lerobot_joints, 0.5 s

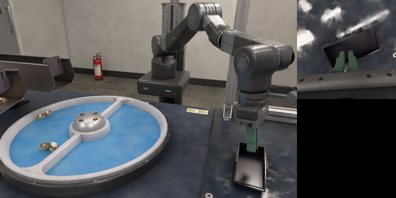R joints -37 74 21 3 77 -33, 722 432 891, 8 13 -99, 93 -36 3, 9. Torso joints 455. Camera 1282 339 1232, -87 -31 -38, -33 94 -1
{"j1.pos": -37.0, "j2.pos": 74.4, "j3.pos": 20.8, "j4.pos": 3.2, "j5.pos": 76.5, "j6.pos": -32.8, "grip.pos": 8, "t1.pos": 455.3}

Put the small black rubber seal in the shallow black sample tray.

{"j1.pos": -37.0, "j2.pos": 75.9, "j3.pos": 21.5, "j4.pos": 3.3, "j5.pos": 74.5, "j6.pos": -33.4, "grip.pos": 7, "t1.pos": 455.2}
